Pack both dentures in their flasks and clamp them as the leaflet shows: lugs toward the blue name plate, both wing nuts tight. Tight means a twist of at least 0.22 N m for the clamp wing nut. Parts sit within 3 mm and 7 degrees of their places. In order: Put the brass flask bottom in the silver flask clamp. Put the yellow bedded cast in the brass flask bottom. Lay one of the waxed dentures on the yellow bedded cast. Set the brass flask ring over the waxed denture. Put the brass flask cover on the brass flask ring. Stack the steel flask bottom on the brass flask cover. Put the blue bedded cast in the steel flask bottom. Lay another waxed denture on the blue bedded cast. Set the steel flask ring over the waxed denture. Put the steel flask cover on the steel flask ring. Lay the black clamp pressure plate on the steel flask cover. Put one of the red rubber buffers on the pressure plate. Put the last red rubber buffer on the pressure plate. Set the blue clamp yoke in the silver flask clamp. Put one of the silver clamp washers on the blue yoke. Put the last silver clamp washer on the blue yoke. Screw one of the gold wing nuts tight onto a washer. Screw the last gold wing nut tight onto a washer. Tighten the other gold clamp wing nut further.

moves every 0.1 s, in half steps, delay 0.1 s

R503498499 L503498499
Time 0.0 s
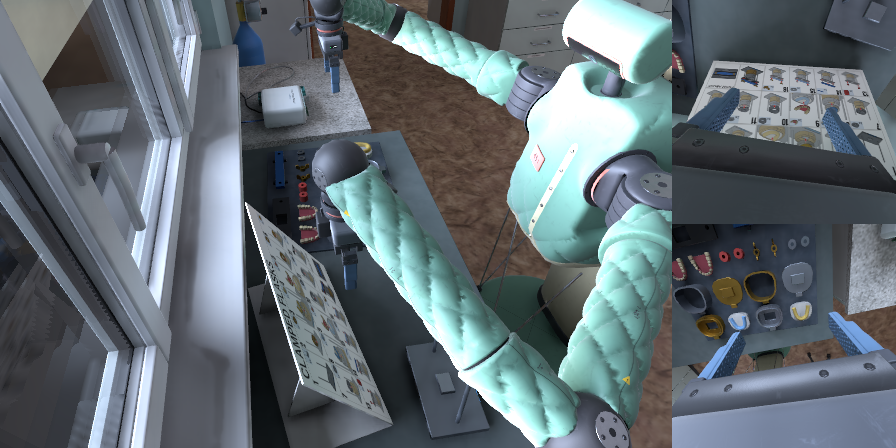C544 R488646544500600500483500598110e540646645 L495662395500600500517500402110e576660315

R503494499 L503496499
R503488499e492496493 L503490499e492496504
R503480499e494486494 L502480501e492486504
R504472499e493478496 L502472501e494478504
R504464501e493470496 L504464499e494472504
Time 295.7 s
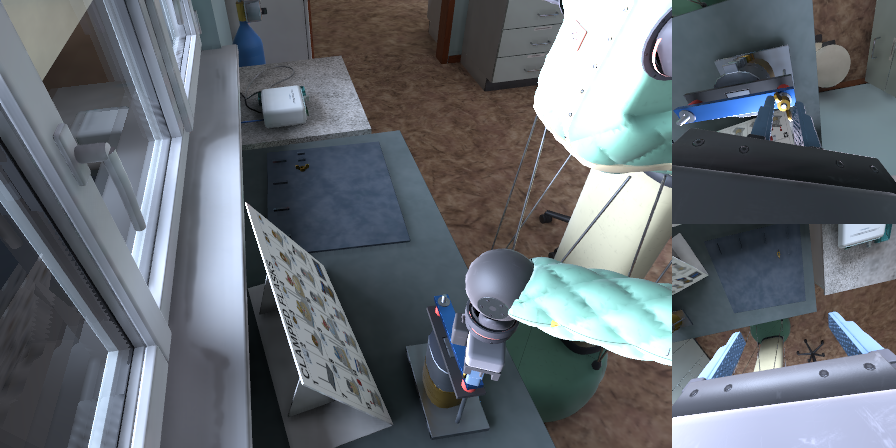C544 R488569544500600500483500598110e540569645 L545669343500600500453500412024e660591292

L502496501498620499500
L502496501498618499500
L501496503500618500500
L501496503500618500500
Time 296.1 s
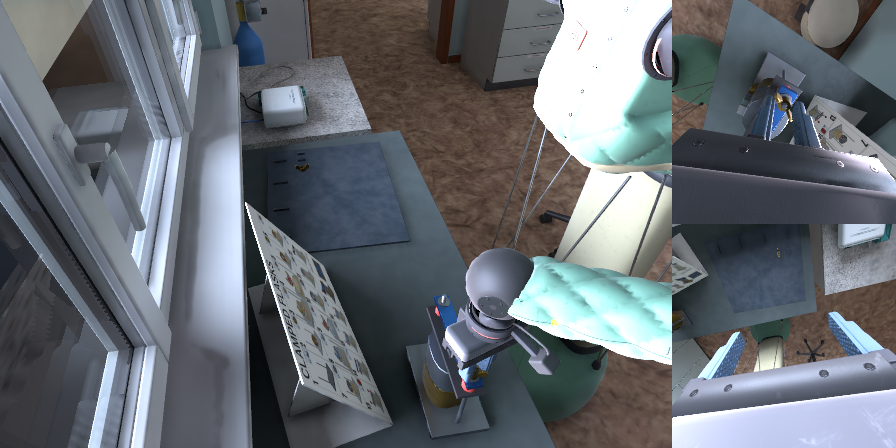C544 R488569544500600500483500598110e540569645 L546669343500600500403500478024e660591292

L501496503500616500500
L501496503499616502500
L501496503499618502500
L503496503500618500500
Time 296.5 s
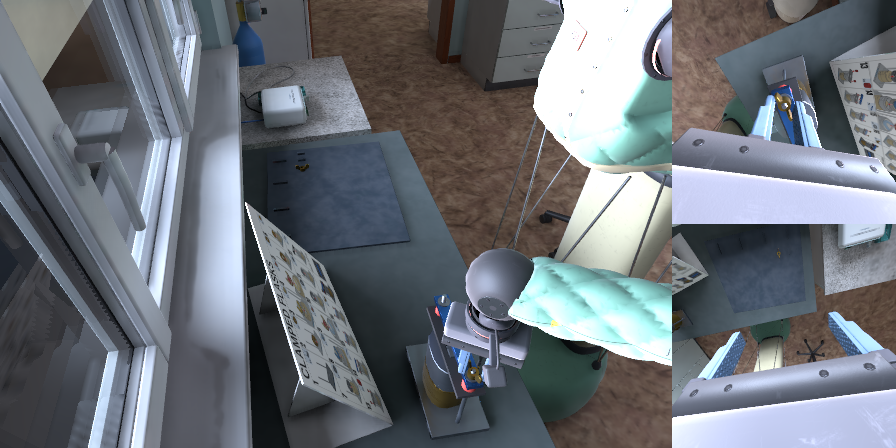C544 R488569544500600500483500598110e540569645 L546669342500600500418500557024e660591292

L503496503500616500500
L503498503500618500500
L502498501499610502500
L502496501500570500500
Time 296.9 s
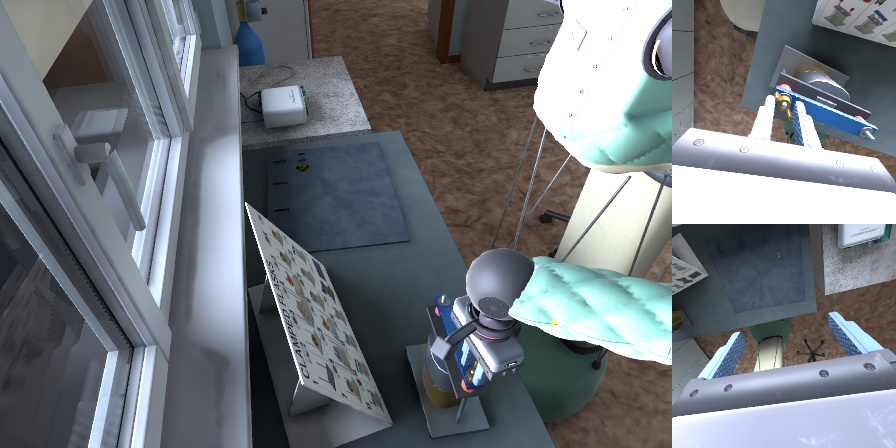C544 R488569544500600500483500598110e540569646 L546669343500600500487500599024e660591292

hold
L501496503500504500500
hold
L504494501499498502500
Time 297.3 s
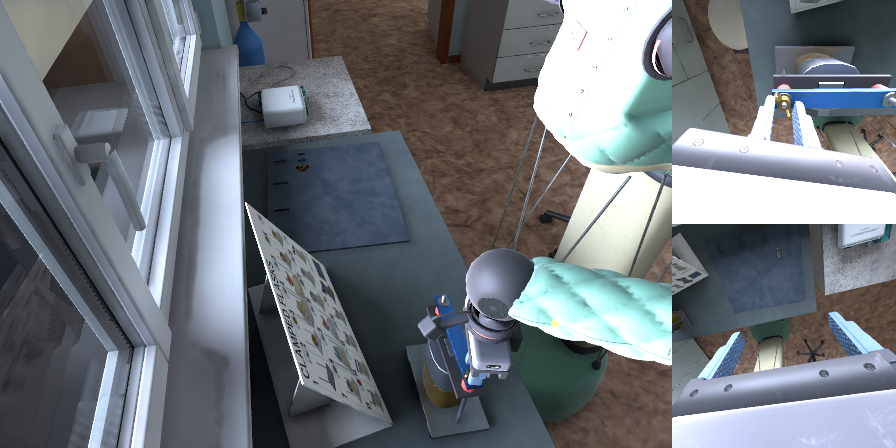C544 R488569544500600500483500598110e540569645 L546669343500600501509499600024e660591292

L504484501498484499500
L502472501498464499500
L501476503500430500500
L501488503500400500500
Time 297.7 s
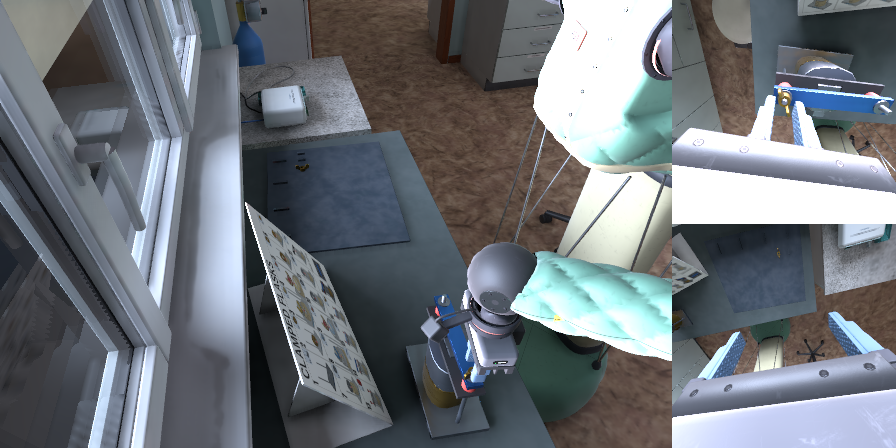C544 R488569544500600500483500598110e540569645 L546665342500600500483500599024e660591292

L501496503500384500500e488506498
L501498503500384500500
L501496503500382500500
L503498503500382500500
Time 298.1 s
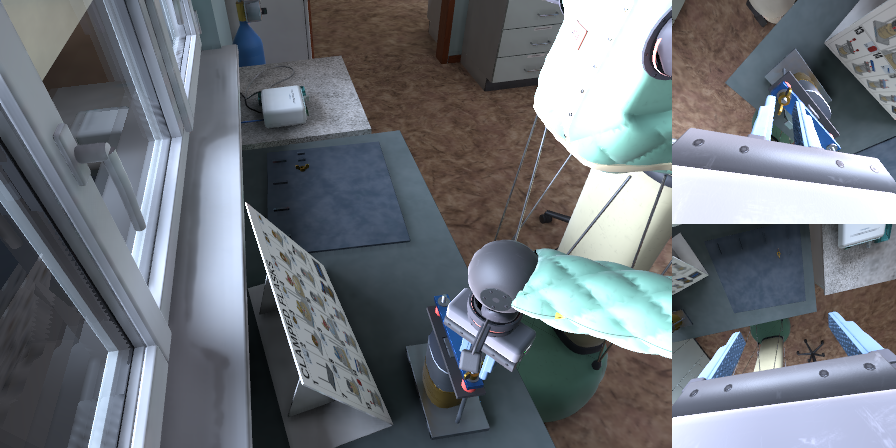C544 R488569544500600500483500598110e540569646 L546665343500600500416500554024e660590292

L502496501500382500500
L502496501500384500500
L501496503500384500500
L501496503500382500500
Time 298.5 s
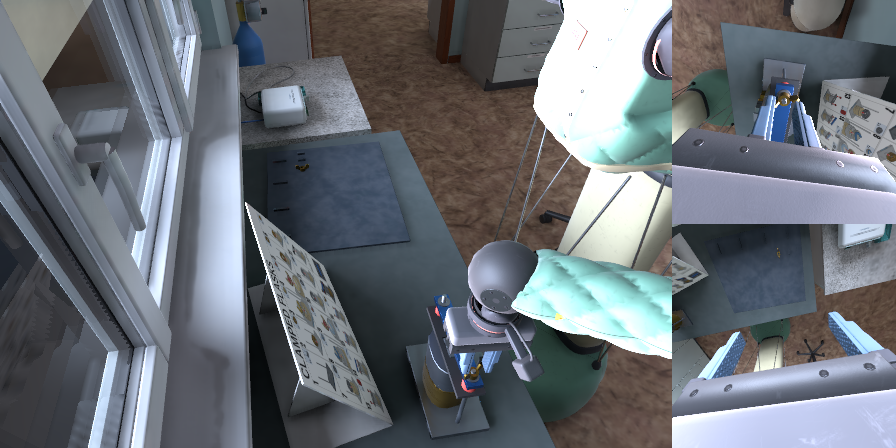C544 R488569544500600500483500598110e540569646 L546665343500600500403500474024e660591292

L501498503500382500500
L501498503500382500500
L503498503500382500500
L504496501500384500500e485504499
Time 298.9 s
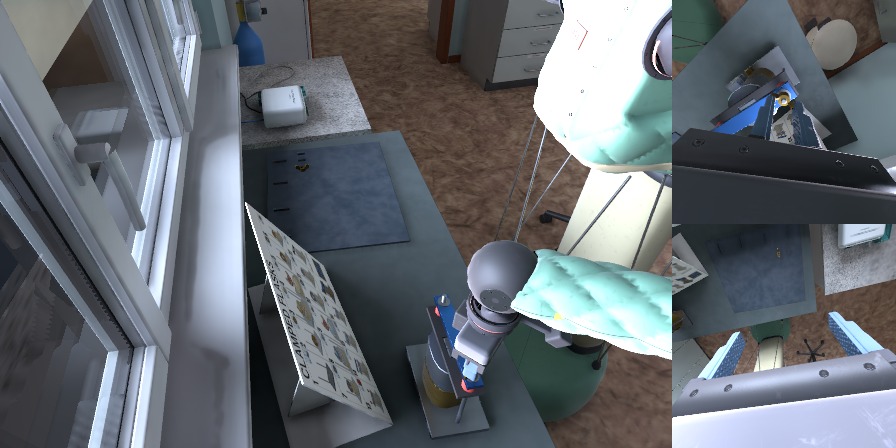C544 R488569544500600500483500598110e540569646 L546665343500600500455500411024e660591292

L502496501500382500500
L501496503500392500500
L503512503500444500500
L501522503500508500500
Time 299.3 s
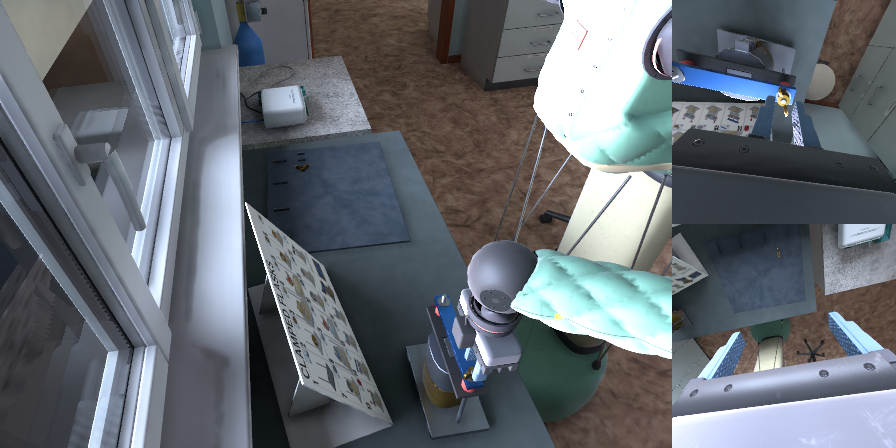C544 R488569544500600500483500598110e540569646 L546665343500600500520500402024e660590292

L501518503500566500500
L501506503500600500500
L501498503499614502500
L502496501499616502500
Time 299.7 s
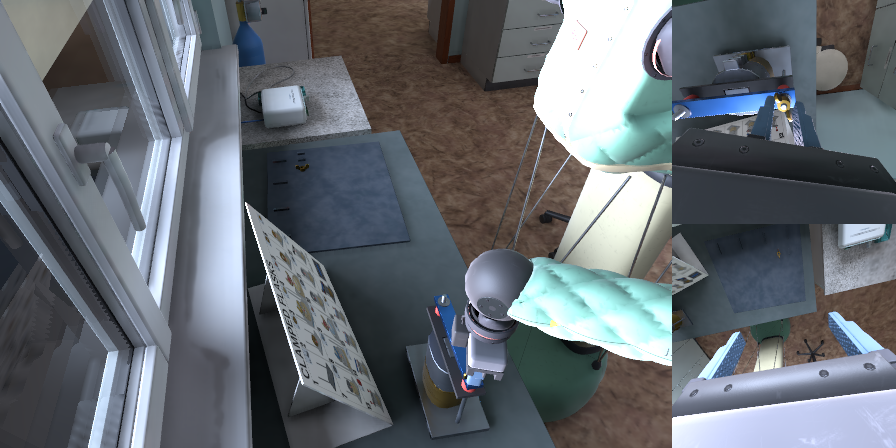C544 R488569544500600500483500598110e540569646 L545669343500600500462500407024e660591292

L504496501500620500500
L504496501498618499500
L501496503498616499500
L501496503500616500500
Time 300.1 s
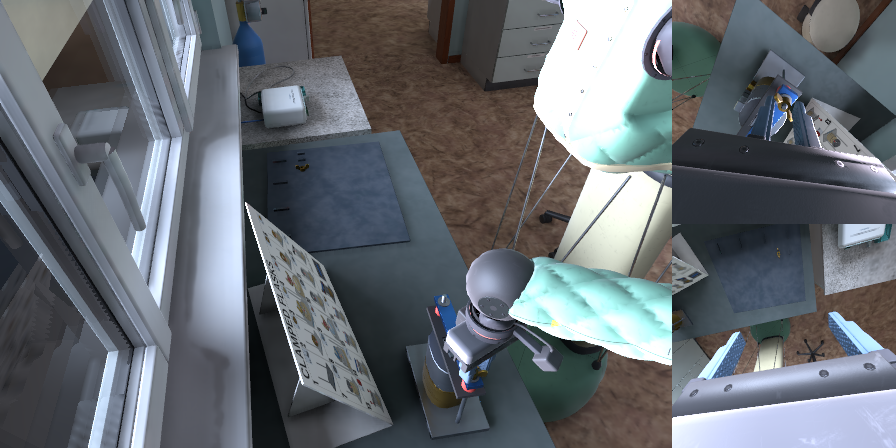C544 R488569544500600500483500598110e540569646 L546669343500600500406500466024e660591292

L501496503500620500500
L501496503499618502500
L501496503499618502500
L501496503500618500500e488504498
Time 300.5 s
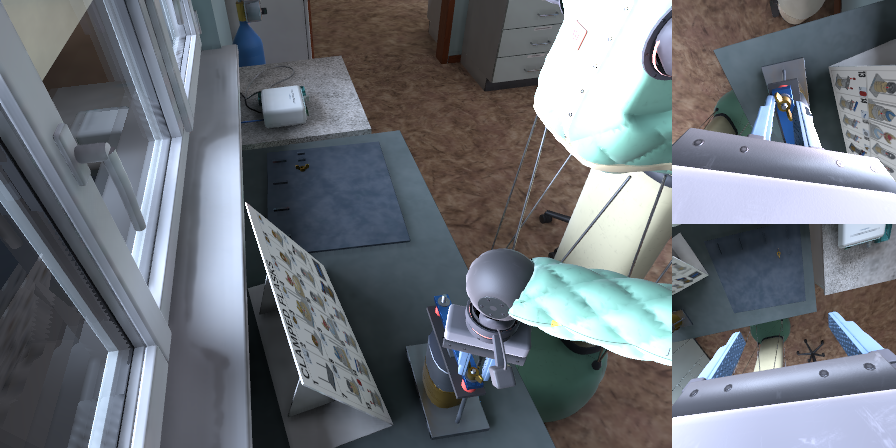C544 R488569544500600500483500598110e540569646 L546669343500600500408500539024e660592292

L503496503500616500500
L503496503500618500500
L504496501500618500500
L502494501497606501500
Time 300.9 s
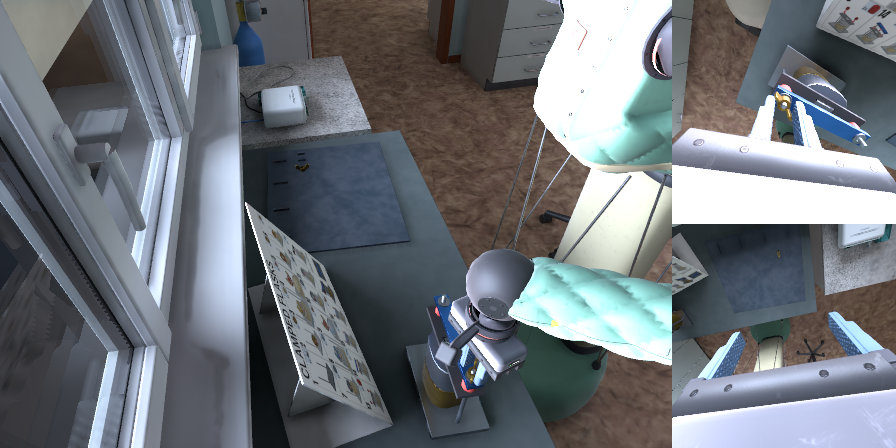C544 R488569544500600500483500598110e540569646 L546669343500600500477500597024e660591292

L502482501499556502500
L504472501500494500500
L504476501500436500500
L501490503500400500500
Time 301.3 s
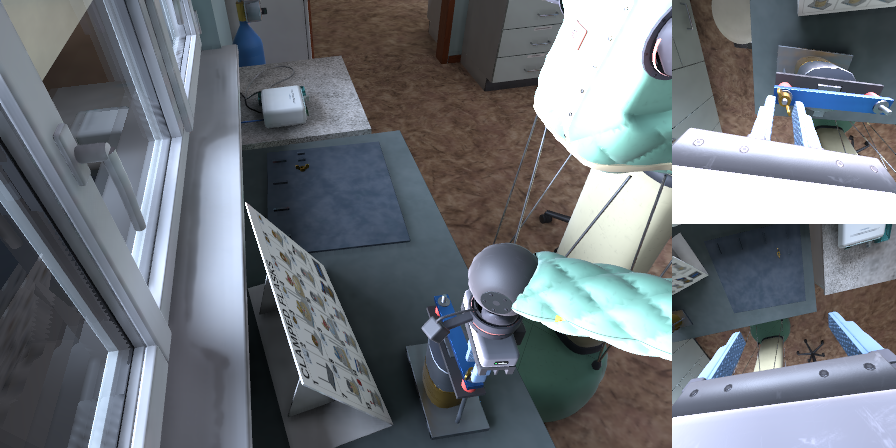C544 R488569544500600500483500598110e540568646 L546665342500600500483500599024e661590292

L499496502500384500500
L501498503500384500500
L501496503500384500500
L501496503500384500500
